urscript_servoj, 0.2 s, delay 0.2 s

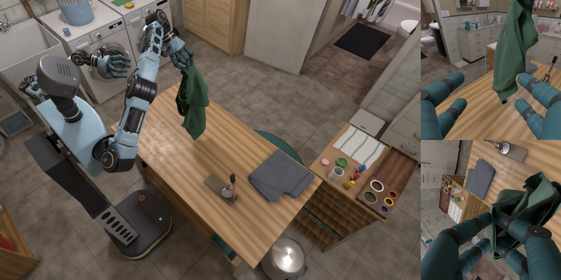R joints 131 -11 -119 33 104 -115 -88, 553 -109 612, 20 -55 -81, -36 73 -58, 0, tips 18 -5 132, 19 11 133, -19 9 132, -19 -7 131. L joints 137 117 -120 144 -69 42 -110, 409 211 498, 65 -71 -27, -73 -68 0, 63, tips 18 39 131, 19 -39 131, -19 -39 131, -19 39 131. Torso joints 892. Base. Camera -21 -810 1334, 41 40 -82, 70 -71 1
servoj([2.2893, -0.1865, -2.0812, 0.5746, 1.8169, -2.0152, -1.5382]) # right
rq_move(255) # right
set_thumb([0.018, -0.005, 0.132]) # right
set_index([0.019, 0.011, 0.133]) # right
set_middle([-0.019, 0.009, 0.132]) # right
set_ring([-0.019, -0.007, 0.131]) # right
servoj([2.3885, 2.0366, -2.0870, 2.5166, -1.2074, 0.7252, -1.9206]) # left
rq_move(112) # left
set_thumb([0.018, 0.039, 0.131]) # left
set_index([0.019, -0.039, 0.131]) # left
set_middle([-0.019, -0.039, 0.131]) # left
set_ring([-0.019, 0.039, 0.131]) # left
set_torso([0.892])
set_base([0.000, 0.000, 0.0000])

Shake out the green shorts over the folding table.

servoj([2.2911, -0.1857, -2.0802, 0.5762, 1.8172, -2.0150, -1.5359]) # right
rq_move(254) # right
set_thumb([0.019, 0.022, 0.115]) # right
set_index([0.019, -0.030, 0.104]) # right
set_middle([-0.019, -0.028, 0.104]) # right
set_ring([-0.019, 0.029, 0.105]) # right
servoj([2.3884, 2.0378, -2.0866, 2.5172, -1.2073, 0.7258, -1.9210]) # left
rq_move(113) # left
set_thumb([0.019, 0.040, 0.131]) # left
set_middle([-0.019, -0.040, 0.131]) # left
set_ring([-0.019, 0.040, 0.132]) # left
